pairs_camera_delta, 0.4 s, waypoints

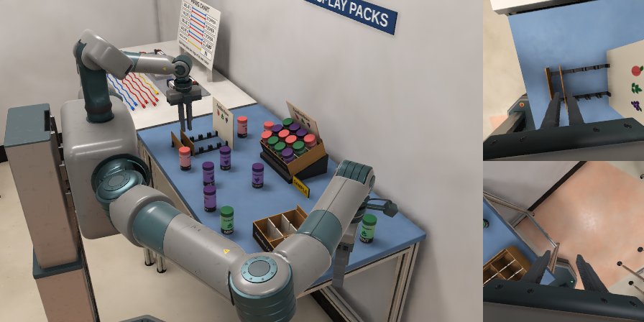R 234 258 1152, 0 85 53, -34 50 -80, 66. L -222 -135 1966, 0 85 52, 89 -24 39, 16. Base. Camera 1025, 0 -85 -53

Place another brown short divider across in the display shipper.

R: position x=+0 y=+0 z=+0 | L: position x=+0 y=+44 z=+26 rotation rx=+0.2 ry=-0.4 rz=+0.1 | base forward=+0 left=+0 turn_left=+0.0
